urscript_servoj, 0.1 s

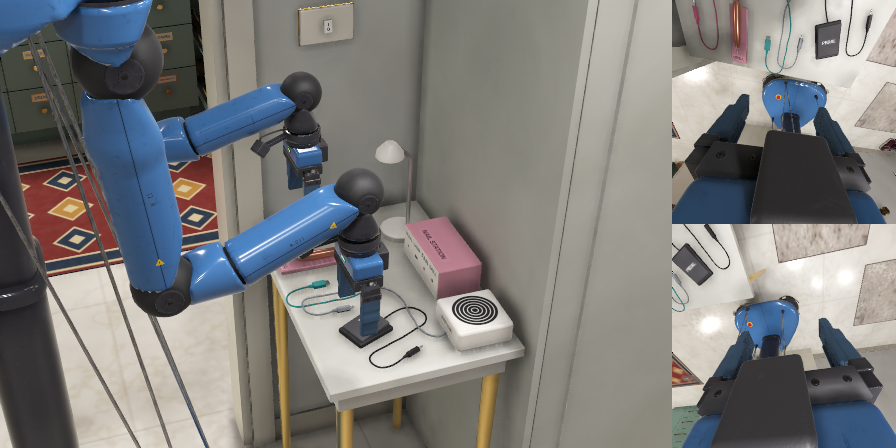R joints 0 -2 116 0 -114 1, 411 -215 1013, 0 0 -100, 0 -100 0, 94. L joints -9 2 109 0 -110 9, 435 155 1000, 0 0 -100, 0 -100 0, 94. Torso joints 845. Base. Camera -31 -1384 2037, 27 78 -57, 94 -33 0
servoj([-0.0080, -0.0398, 2.0217, 0.0006, -1.9816, 0.0090]) # right
rq_move(0) # right
servoj([-0.1648, 0.0291, 1.8980, 0.0001, -1.9271, 0.1648]) # left
rq_move(0) # left
set_torso([0.845])
set_base([0.000, 0.000, 0.0000])

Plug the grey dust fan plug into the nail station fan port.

servoj([-0.0127, -0.0422, 2.0257, -0.0009, -1.9821, 0.0129]) # right
servoj([-0.1613, 0.0254, 1.9020, 0.0011, -1.9263, 0.1617]) # left
set_base([0.008, -0.024, -0.0897])
